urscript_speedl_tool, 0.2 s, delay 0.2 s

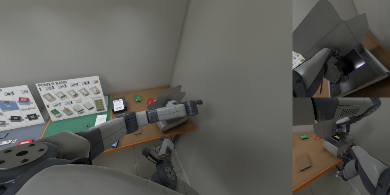R 73 591 200, -26 86 45, 68 -17 71, 40, tips 15 20 124, 21 74 125, 4 74 125, -12 75 122, -27 77 109. L 186 581 415, -3 100 6, 42 7 -91, 68, tips 16 -9 125, 24 -92 126, 6 -92 125, -10 -43 56, -22 -42 51. Base. Camera 693, 0 72 69, 100 0 0

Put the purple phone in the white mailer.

speedl(in_tool([0.000, 0.000, 0.000, 0.00, 0.00, 0.00]), a=5) # right
rq_move(150) # right
set_thumb([0.000, 0.000, 0.000]) # right
set_index([0.000, 0.000, 0.000]) # right
set_middle([0.000, 0.000, 0.000]) # right
set_ring([0.000, 0.000, 0.000]) # right
set_little([0.000, 0.000, 0.000]) # right
speedl(in_tool([0.002, 0.010, 0.133, 0.00, 0.00, 0.00]), a=5) # left
rq_move(113) # left
set_thumb([-0.007, 0.003, 0.003]) # left
set_index([0.000, 0.000, 0.000]) # left
set_middle([0.000, 0.000, 0.000]) # left
set_ring([0.000, 0.000, 0.000]) # left
set_little([0.000, 0.000, 0.000]) # left
set_base([0.000, 0.000, 0.00])
